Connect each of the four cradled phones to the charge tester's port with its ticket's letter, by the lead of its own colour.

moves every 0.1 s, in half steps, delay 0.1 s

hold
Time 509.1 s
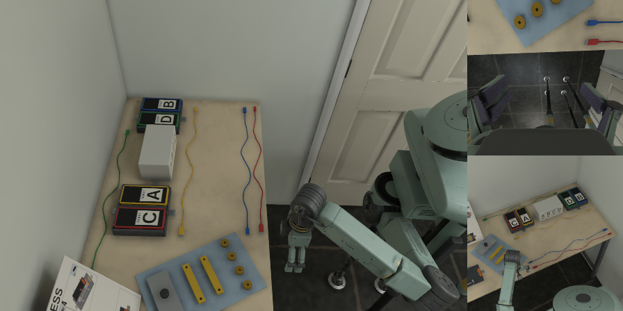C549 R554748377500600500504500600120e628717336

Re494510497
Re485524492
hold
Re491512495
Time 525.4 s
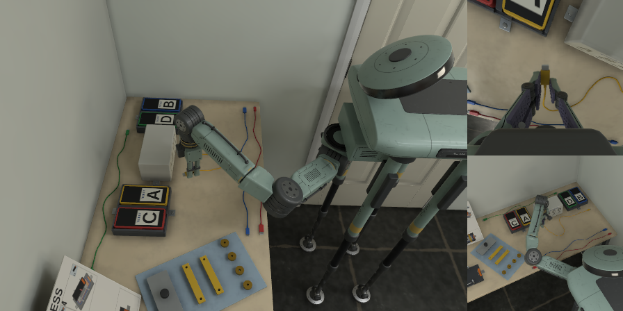C549 R476760458500600500466500594015e547727407

R484520547500540502500e477492525
R480534533502536502500e476514517
R479544521502530500500
R481540511500518500500
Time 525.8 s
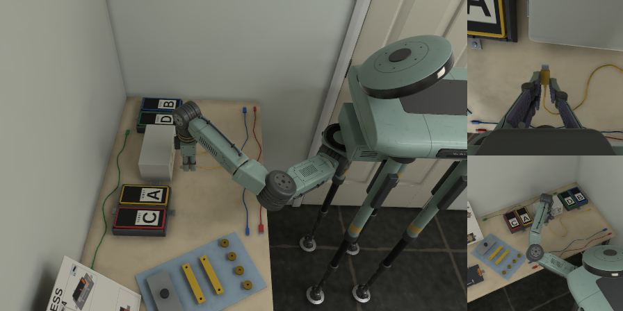C549 R472766467500600500493500600015e542725412

R484532504500510500500
R492518499
hold
hold
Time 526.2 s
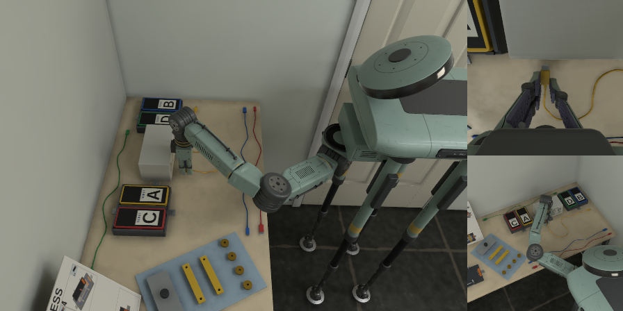C549 R470771467500600500500500600015e539730414

hold
hold
R490500501
R480500501498498500500
R478500501
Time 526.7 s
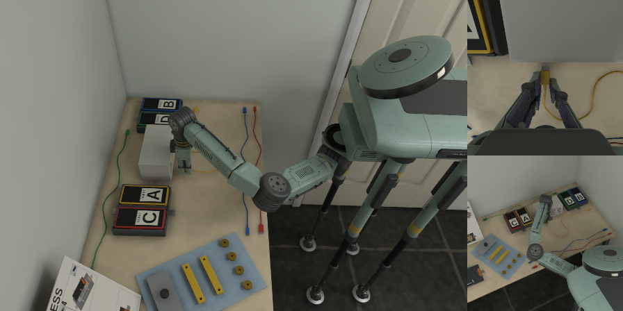C549 R468771467500600500500500600015e539730414

R482500500
R486500500500500502500
R486500500
R486500500
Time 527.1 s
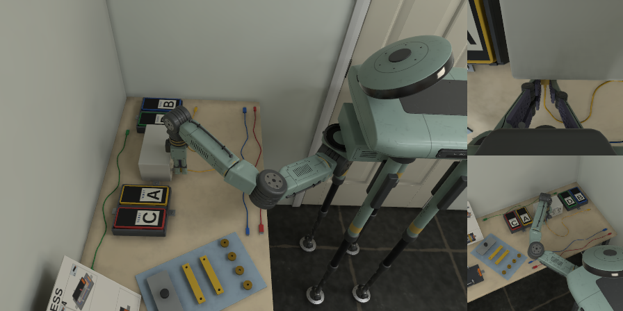C549 R465771468500600500499500600015e537730417

R486500500
R486500500
R484500500
R482500500
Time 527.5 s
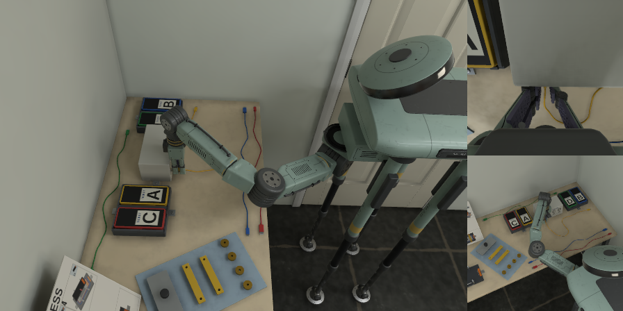C549 R463771468501600500499500600015e535730418

R484500500
hold
hold
R494500499
R498500498501500504513e507492493
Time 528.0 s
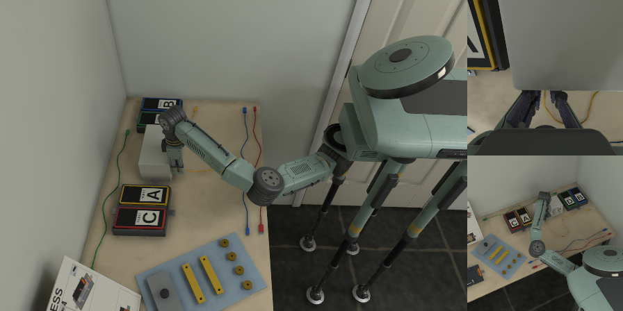C549 R462771468501600500499501600015e534730419

R500500498
hold
hold
hold
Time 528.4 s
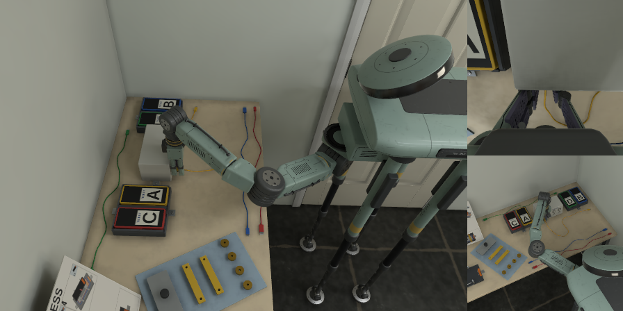C549 R462771467500600500499500600028e535729418

hold
R504484501
R513468504500502500500
R527460517500510500500
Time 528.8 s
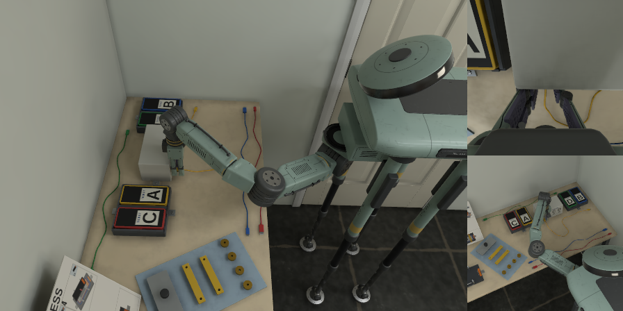C549 R462770467500600500499500600028e536729418

R539464531500518500496
R544472544500528500500
R546480552500536500500e501488506
R537486562500540498500e492488517
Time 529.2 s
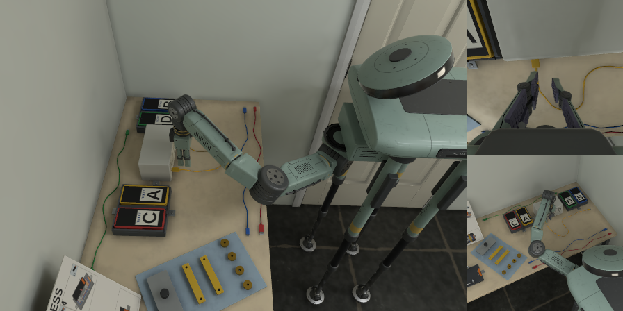C549 R469762473499600500511500599024e537726418

R523490567500540498500
R514494573500540498500
R508496574500540500500
R502498572502540500500e472500544
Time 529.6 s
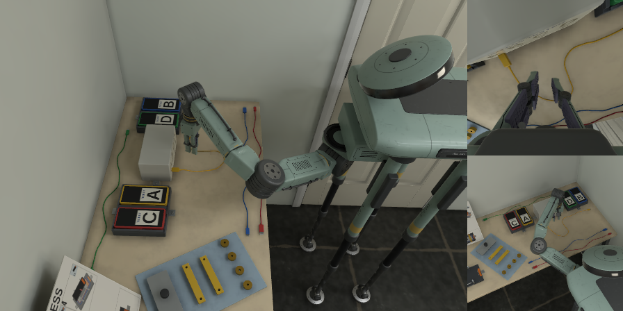C549 R475760487500600499540501592024e533725423

R498498573502540500500e471498550
R496500573500540500500e471500554
R494500574500540500500e471504556
R494500574500540500500e474504558
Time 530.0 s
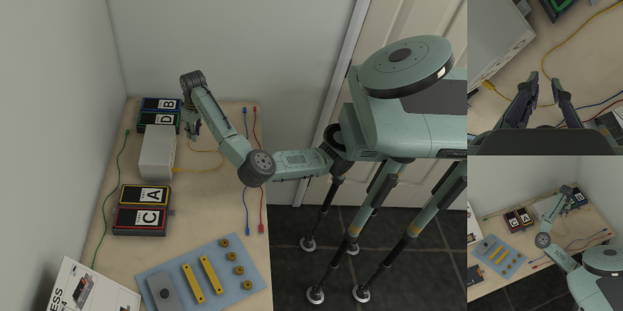C549 R475760503500600500565500576024e527725434

R494500572500540500500e478502558
R494500572500540502500
R494500575502540502500
R494502574502538500500
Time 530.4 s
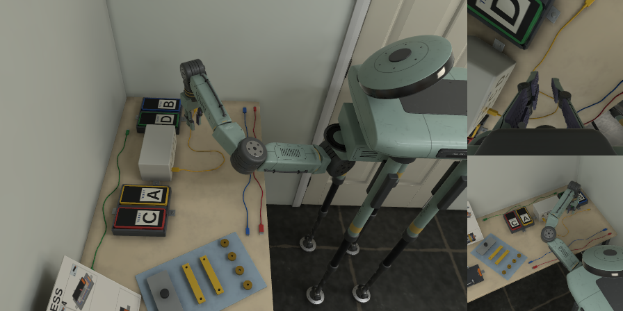C549 R474760518500600500584500554024e522725447

R494504574500540500500
R496506573500540500500e489500566
R496510573500540502500e493500564
R495512569500540502500e495504563
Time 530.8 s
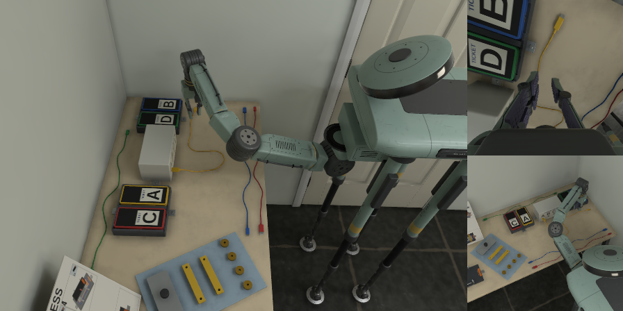C549 R473761534501600500596499527024e519726461

R493518570500540500500e497508565
R495522567502538500500
R497524563502536502500
R496522547500528502500
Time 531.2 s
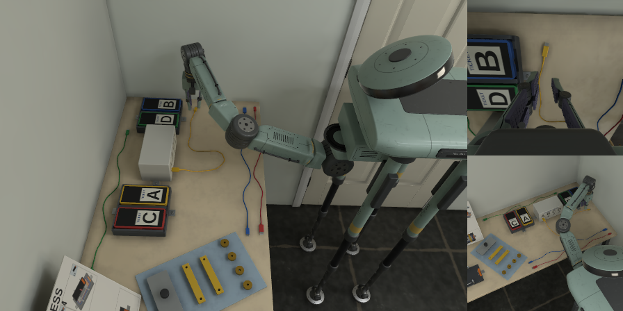C549 R472764549501600500600499498024e518728475

R499516535500518502500
R498510518
R499504506500502500500
hold
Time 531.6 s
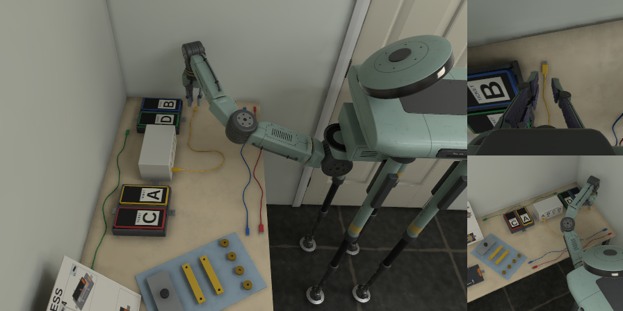C549 R471768556500600500599500484024e517730483

hold
R500518500
R500536500
R500548500
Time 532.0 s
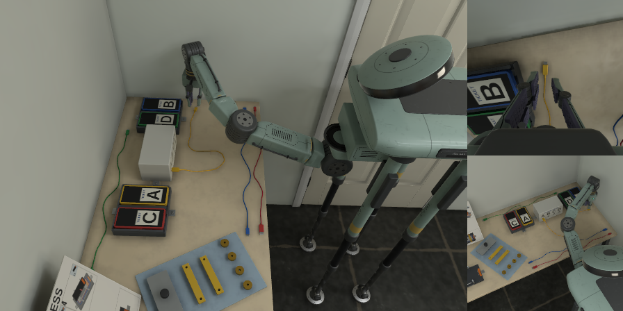C549 R471769557500600500599500483024e517731483

R500546500
R500534500e498512488
R500520500
R500508498
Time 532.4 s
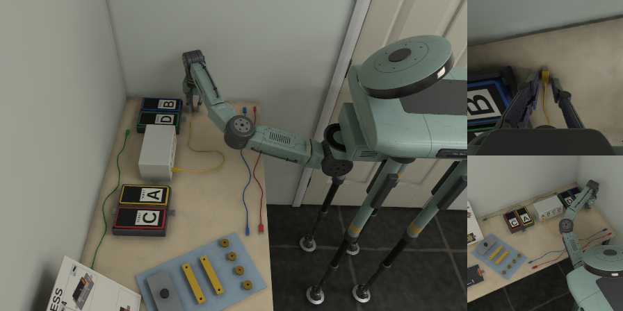C549 R471778557500600500599500483024e516735481

R500504500502500500500
hold
R500502500500500500490
R500502500500500500490
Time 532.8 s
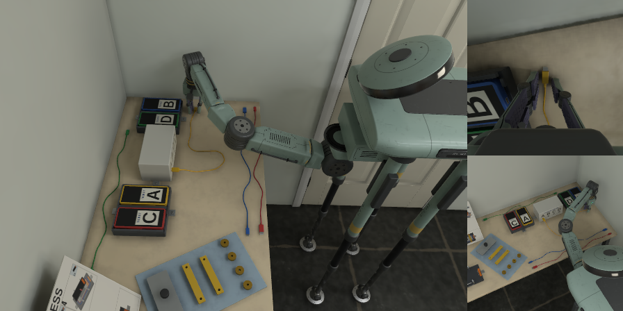C549 R471779557500600501599500483024e516736480

R500502500500500500490
R500502500500500500482
hold
hold
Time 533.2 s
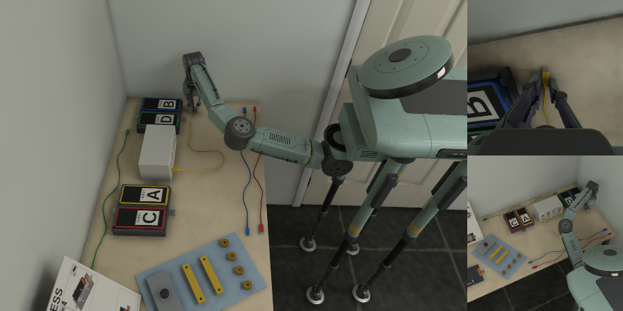C549 R471779557500600500599500483014e516736480

hold
hold
hold
hold
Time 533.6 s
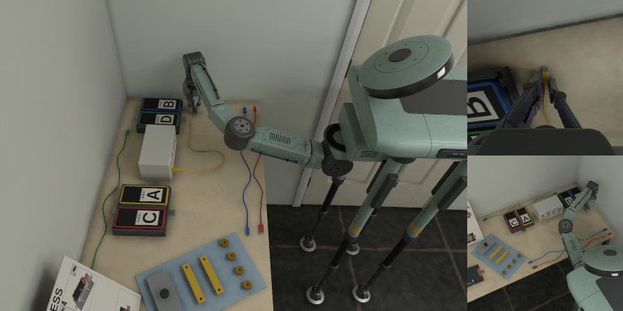C549 R471779557500600500599500483011e516736480

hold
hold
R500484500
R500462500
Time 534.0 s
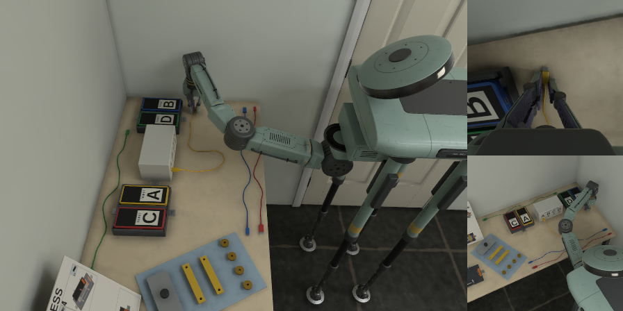C549 R471779556500600500599500483011e516736480

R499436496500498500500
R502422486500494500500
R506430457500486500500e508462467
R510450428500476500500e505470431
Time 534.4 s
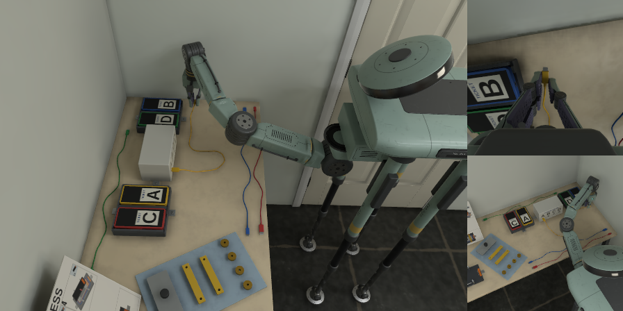C549 R472765555500600501599500486012e517731481

R512476410500466500500e504484409
R513490403500462498500e505492406
R512498399498460498500
R512500399500460498500
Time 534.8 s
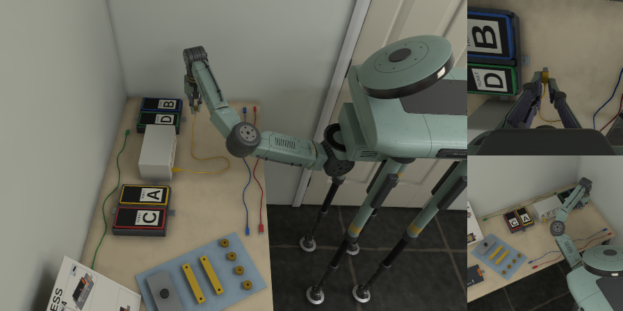C549 R474760536499600501599501511011e518726463

R512500395500458498500e521502404
R508500400500460498500e526498414
R506500400500460498500e529496419
R504500400500460498500e532500423
